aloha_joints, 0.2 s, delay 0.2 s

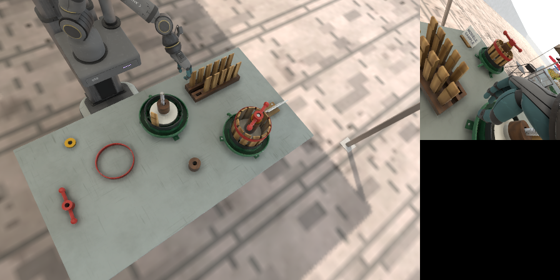R joints -48 10 -5 114 -35 30 59, 410 278 939, -4 -2 -100, 98 21 -4, 23, tips 13 22 105, 20 58 106, 5 57 105. Torso joints 507. Base. Camera 953 -88 1775, -25 32 -92, 56 82 13
[-0.845, 0.179, -0.087, 1.997, -0.618, 0.520, 1.023, 0.29, 0.013, 0.022, 0.105, 0.020, 0.058, 0.106, 0.005, 0.057, 0.105, 0.507, 0.000, 0.000, 0.000]

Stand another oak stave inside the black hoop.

[-1.040, 0.373, -0.130, 1.931, -0.883, 0.606, 1.608, 0.29, 0.013, 0.021, 0.105, 0.020, 0.058, 0.106, 0.005, 0.057, 0.105, 0.507, 0.000, 0.000, 0.000]
